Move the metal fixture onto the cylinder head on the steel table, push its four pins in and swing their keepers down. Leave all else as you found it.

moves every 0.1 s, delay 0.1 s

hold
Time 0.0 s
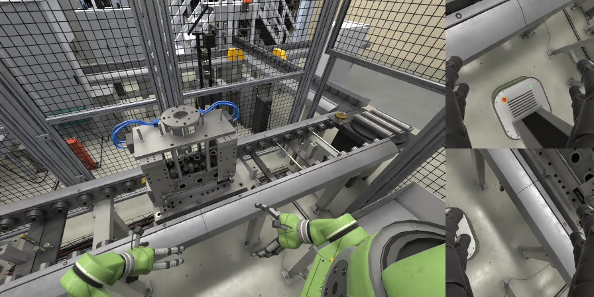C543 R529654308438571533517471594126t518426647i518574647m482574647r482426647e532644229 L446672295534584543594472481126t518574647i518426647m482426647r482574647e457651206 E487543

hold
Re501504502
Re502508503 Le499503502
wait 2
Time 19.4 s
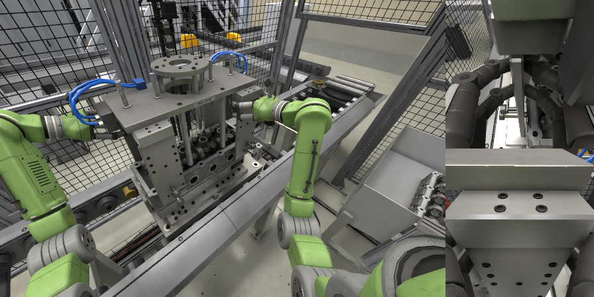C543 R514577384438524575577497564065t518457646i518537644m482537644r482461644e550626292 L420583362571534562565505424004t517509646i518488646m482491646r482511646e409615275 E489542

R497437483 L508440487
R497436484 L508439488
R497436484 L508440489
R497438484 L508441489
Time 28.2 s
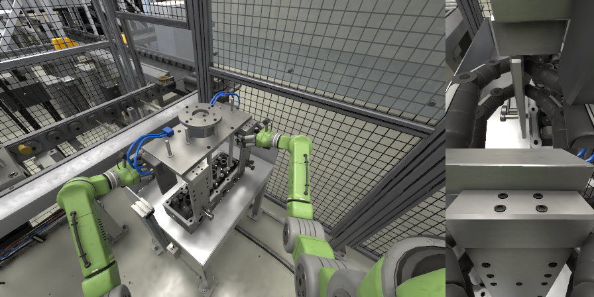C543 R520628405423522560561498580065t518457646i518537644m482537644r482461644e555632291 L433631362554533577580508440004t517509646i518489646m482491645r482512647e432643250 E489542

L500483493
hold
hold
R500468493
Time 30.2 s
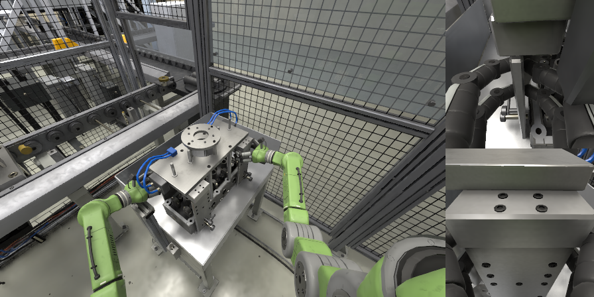C543 R519651405422522559560496580065t518457646i518537644m482537644r482461644e554635289 L432656362555532578580508441004t517509646i518488646m482491645r482511647e435648243 E489542

R500491493505499496500 L501494493497499499500
R500498493504498497500 L501499493496499499500
R500504493503498497500 L501503492
R501506493503499497500 L501504493
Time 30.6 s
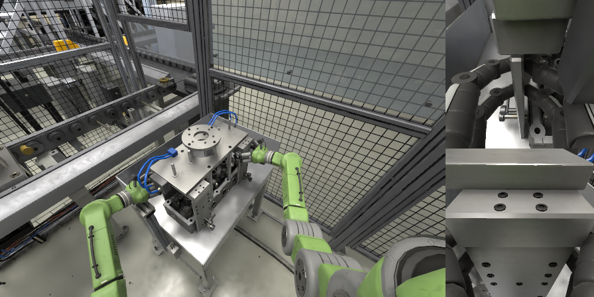C543 R518652408422522559559497580065t519457646i518537644m482537644r482461644e554635293 L432657364554531578581506441004t518509646i518488646m482491646r482511646e435648247 E489542

hold
hold
Rt500516499i500472495m500472495r500530495 L500503494t500481489i500530482m500528483r500470482
R500505494t500506500i500489500m500489500r500512500 L500502494t500492497i500512495m500512495r500488495
Rt500499500i500500501m500500501r500500501 L501501495t500501500i500499500m500500501r500500501
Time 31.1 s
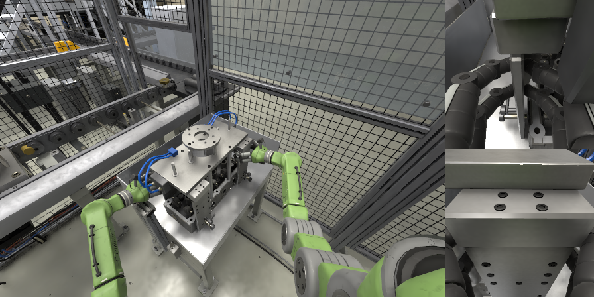C543 R518652409422523559560496580065t519457646i518537644m482537644r482461644e554634295 L432657365554531578581506441005t518509646i518488646m482491646r482511646e435648249 E489542

R501505494i500501500m500500501 L501500496t500501500i500499500m500499500r500501500
R501504495t500499500m500499500r500501500 L501499497t500502500i500499500m500499500r500501500
Rt500499500i500499500m500499500r500501500 L501498497t500502499i500499499m500499499r500502499
R501503496t500496500i500503501m500503500r500497500 L500496496497500500500t500505499i500496499m500496499r500505499
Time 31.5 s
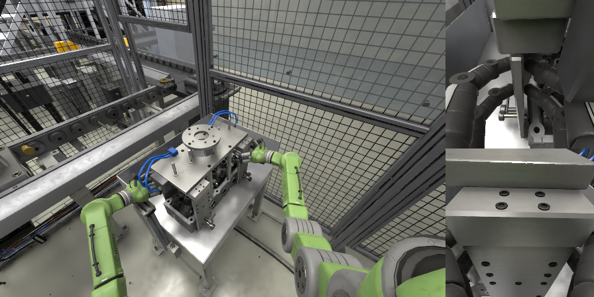C542 R518652409422522559559494580073t519453646i518542644m482541645r482457645e554634296 L432657366554532578581506441009t518511646i518486647m482488647r482513647e435648249 E489542

R501503496t500490501i500512502m500513501r500490501 L498495493t500513500i500489500m500488500r500511500
R501503497t500483500i500520501m500522500r500483501 L495492489t501517500i500488500m500486500r500512500
R501502497t499484500i500524500m500520501r500480501 L492491486t501516500i500492500m500490500
R503499497t500492500i500512500m500511501r500489501 L490490484t501512500m500495500r500504500
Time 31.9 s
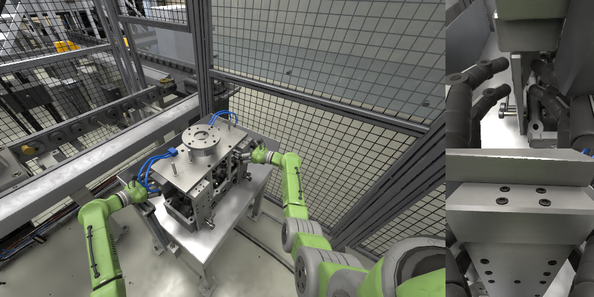C542 R519653409422522559559493581094t519443647i518552646m482552646r482447646e554634296 L431656364554532578581506441029t518522646i518478647m482479646r482522647e435648248 E489542

R505498495t500501500i500502500m500502500r500497500 L489489482i500499500
R509496492m500499500r500503500 L488489480t500503501
R513495488t500503500m500499500 L486489480t500500501
R520492484r500501500 L484488482498501500500t500497500
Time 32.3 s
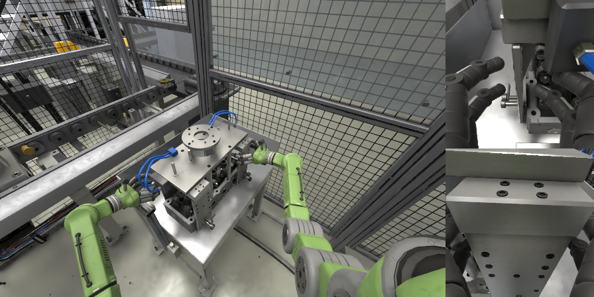C542 R521653408422523559559493581111t519437646i518563646m482562646r482437646e555635295 L426653357554533578581506441043t518534646i518474646m482474646r482526647e434648245 E489542

R525491480 L483488485497502502500t501495500
R526490476500498498500 L480488489496503505500t501494500
R525489474500497495500 L478488491496504507500t501493500
R523488472499495490500 L477491492495504508500
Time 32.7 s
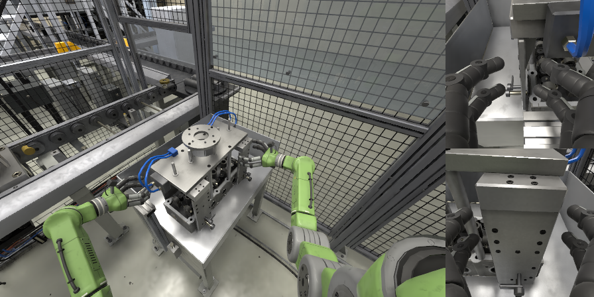C542 R530650401422523558558492581109t519438646i518563646m482562646r482438646e558638290 L418648351554537576579508440040t518530647i518474646m482474646r482526647e431647246 E489542

R521487470499493487500 L477490493496505509500
R520486468499492485500 L476489493496505509500
R520487468499491484500 L476489493496504509500
R519487468499491484500 L476488493496504509500
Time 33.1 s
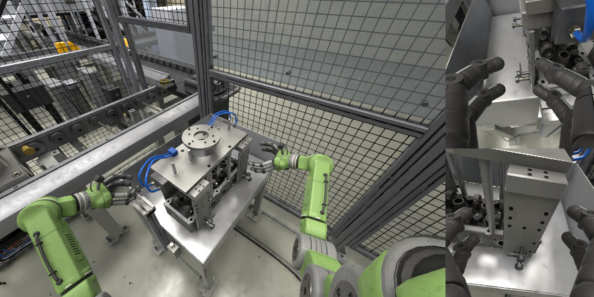C542 R539645388423537552550484585109t519438646i518563646m482562646r482438646e560639285 L409645348554547570574514434036t519526647i518474646m482474646r482526647e424643252 E489542

R518487470499491485500 L478488493497504509500
R515490476498493488500 L482490494497503507500
R510493483499495492500 L489493496498502505500
R505496491499497496500 L494496498
